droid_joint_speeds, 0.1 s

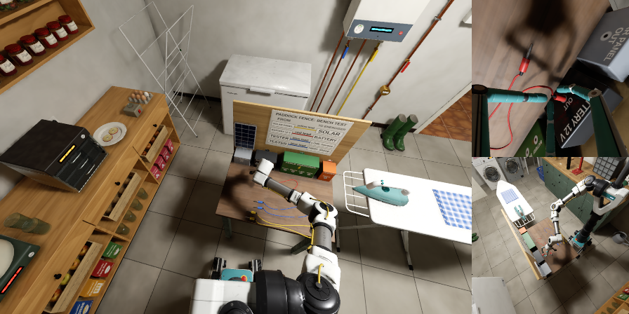R joints 56 28 -82 81 35 -67 72, 721 -151 847, 43 -8 -90, 88 -16 44, 25, tips 0 -13 167, 19 11 200, -19 11 199. Torso joints 487. Base. Camera 49 -3 2000, 56 3 -83, 6 -100 0

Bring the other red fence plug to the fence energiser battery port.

[0.08, 0.13, 0.08, 0.33, 0.07, -0.25, 0.02, 0.85, 0.000, 0.000, 0.000, 0.000, 0.000, 0.000, 0.000, 0.000, 0.000, 0.000, 0.000, 0.000, 0.00]
